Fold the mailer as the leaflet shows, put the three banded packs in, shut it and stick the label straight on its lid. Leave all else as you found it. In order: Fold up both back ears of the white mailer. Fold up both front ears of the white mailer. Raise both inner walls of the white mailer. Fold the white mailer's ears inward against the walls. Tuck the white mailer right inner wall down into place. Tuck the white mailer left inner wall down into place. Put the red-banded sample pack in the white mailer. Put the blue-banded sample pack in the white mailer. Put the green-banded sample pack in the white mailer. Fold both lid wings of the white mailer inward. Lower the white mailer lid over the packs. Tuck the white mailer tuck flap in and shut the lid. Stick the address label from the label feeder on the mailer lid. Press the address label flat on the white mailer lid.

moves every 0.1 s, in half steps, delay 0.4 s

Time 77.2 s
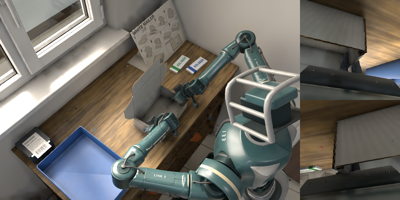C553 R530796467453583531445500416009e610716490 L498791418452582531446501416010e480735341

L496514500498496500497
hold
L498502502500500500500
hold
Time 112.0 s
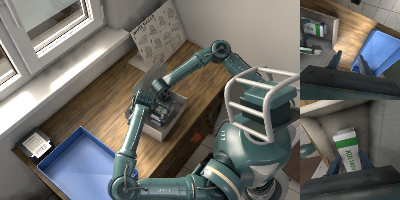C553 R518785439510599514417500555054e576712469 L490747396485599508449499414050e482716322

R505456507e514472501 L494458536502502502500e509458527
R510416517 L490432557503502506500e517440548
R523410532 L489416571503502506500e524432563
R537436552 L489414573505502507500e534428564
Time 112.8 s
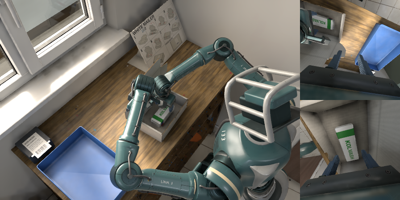C553 R520778443509598515416500555068e580708471 L488734406482598510448500415050e485705331

R545494575500490504500 L530496601
R528492559499484508497 L536506604
R510490545501474512500 L533510592
R497490532501468514497 L525508571
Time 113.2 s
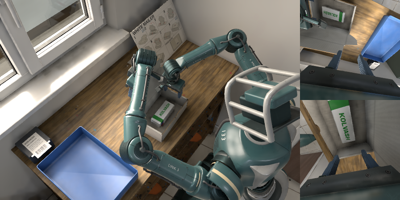C553 R531773460509599515416499555068e596705481 L488720423479597513447499415050e493693346

R492488523501466514500 L514504538
R490490521500464516497
R490490519498464516500 L500500500
R490490519498464516497 L500500500
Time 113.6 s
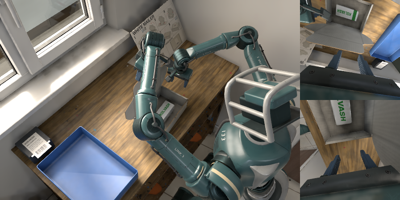C553 R538771473502599515411495544062e609707487 L495720444478597513447499415050e503693366

R490490521500464516500
R488490521500464518497e535514510
R488488519498464518500e533512507
R490488519498464518497
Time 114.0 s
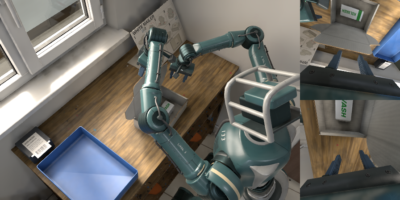C553 R536769478487598513403484520056e616710490 L497721449478597514447500415050e506694371

R492488519500464516500
R490488519500464516497
R490490517498464516500
R492488517498464518497
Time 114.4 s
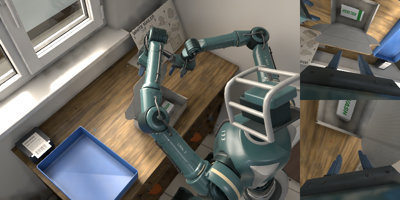C553 R534767482473596508404473498050e624713492 L497721449478597514447500415050e506694371

R492488517500464518500
R492488517500464516497
R492488517500464516500
R492488517498464516497
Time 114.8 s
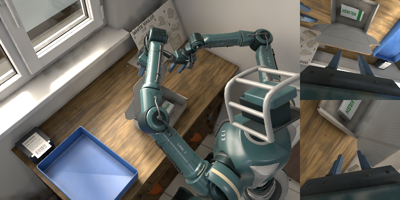C553 R531764486460591497413461471044e629717493 L497721449478597514447500415050e506694371

R492488517498464518500
R492488517500464518497
R494488516500464516500
R494488516500462516497
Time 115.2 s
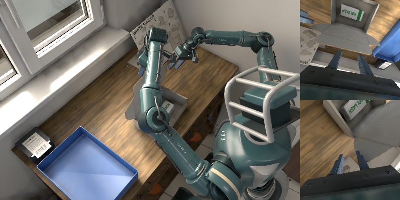C553 R530762489452587487426452453038e632722494 L497721449478596514447500415050e506694371

R494488516500462516500
R494488516500466516497
R497492510499478510500
R498498504500492504497
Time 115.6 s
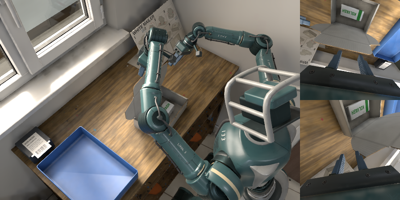C553 R528759493446579471450442436032e632726495 L497721449478596514447500415050e506694371

hold
R500500500500502500497
hold
R500500500500500500497
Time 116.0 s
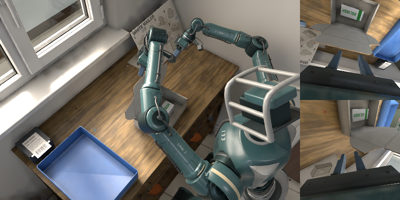C553 R527756496446573459472438427026e628728495 L497721449478596514447500415050e506694371

hold
R500500498500500500497
hold
R500500500500500500497
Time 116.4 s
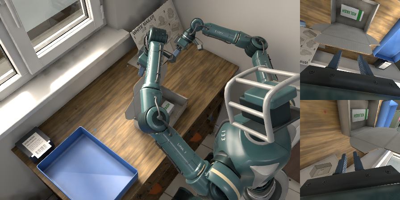C553 R527756496446573458472438427020e628729495 L497721449478597514447500415050e506694371

hold
R500500500500500500497
hold
R500500500500500500497
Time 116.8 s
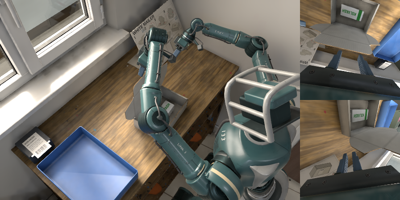C553 R527756496446573458472438427014e628729495 L497721449478597514447500415050e506694371

hold
R500500500 L500502500
Re504492498 L500514500
L502530500e491504493
